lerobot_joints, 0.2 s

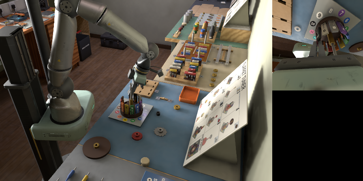R joints -2 10 3 120 -2 73 -3, 359 18 83, -37 -5 -93, 14 -99 0, 5. Torso joints 371. Base. Camera 433 -862 703, -5 82 -57, 100 5 -1
{"j1.pos": -1.7, "j2.pos": 9.7, "j3.pos": 2.8, "j4.pos": 119.6, "j5.pos": -1.9, "j6.pos": 72.8, "j7.pos": -2.8, "grip.pos": 4, "t1.pos": 370.5, "forward.pos": 0.0, "left.pos": 0.0, "turn_left.pos": 0.0}

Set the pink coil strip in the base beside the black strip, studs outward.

{"j1.pos": -1.7, "j2.pos": 9.7, "j3.pos": 2.8, "j4.pos": 119.7, "j5.pos": -1.9, "j6.pos": 72.6, "j7.pos": -2.7, "grip.pos": 18, "t1.pos": 370.4, "forward.pos": 0.1, "left.pos": 0.1, "turn_left.pos": 0.0}
